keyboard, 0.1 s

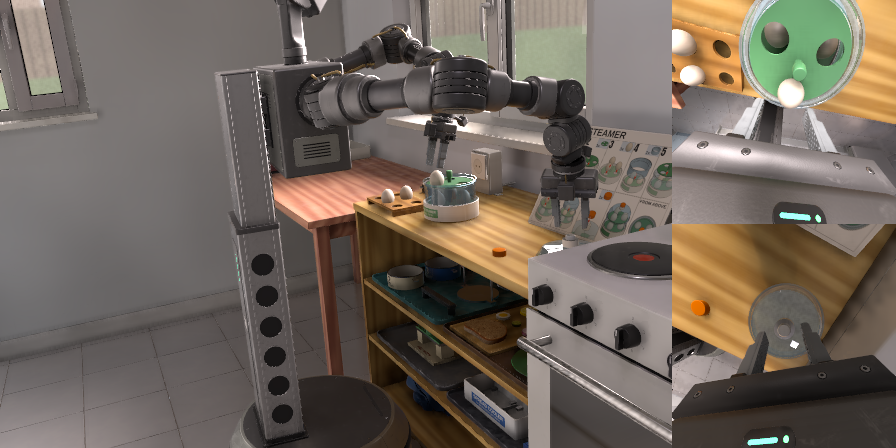R 482 438 1393, 12 97 22, 88 0 -48, 46. L 260 383 1923, -23 97 -10, 35 -1 -94, 55. Base. Camera 557, -3 27 96, 100 9 0

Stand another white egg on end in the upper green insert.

L> a7 r3 w18 e2 l2
